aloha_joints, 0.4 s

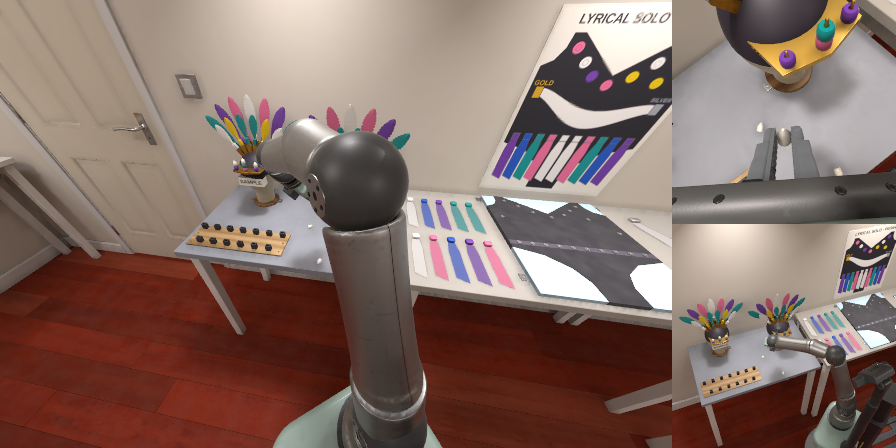R joints -1 15 1 97 -38 56 91, 587 -97 211, 28 -49 -82, -93 -36 -10, 14. Torso joints 330. Base. Head -27 40. Camera 8 111 611, 68 -35 -64, -45 -89 0
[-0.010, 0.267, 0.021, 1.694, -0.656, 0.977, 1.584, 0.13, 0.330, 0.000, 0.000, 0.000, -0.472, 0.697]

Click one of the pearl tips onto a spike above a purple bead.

[-0.096, 0.266, -0.085, 1.746, -1.105, 0.991, 1.771, 0.00, 0.330, 0.000, 0.000, 0.000, -0.472, 0.697]
